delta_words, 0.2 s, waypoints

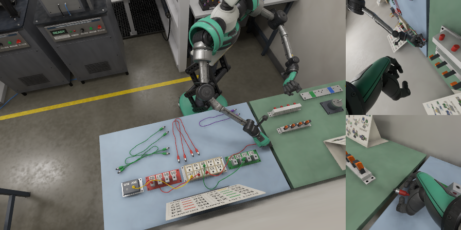R 569 1165 429, 43 86 27, 54 0 -84, 17, tips 17 24 106, 17 69 108, 6 44 74, -10 40 66, -21 39 60. L 732 965 649, 42 17 -89, 90 -1 43, 15, tips 17 -26 106, 18 -67 107, 6 -43 74, -10 -40 66, -21 -39 60. Base. Camera 2021, -3 88 47, 100 3 0

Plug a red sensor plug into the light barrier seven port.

R down 11 tipaway 0 open 1t500500500m500500500r500500500l500500500 L right 0 open 1i500499500m500500501r500500500l500500500 B500500500
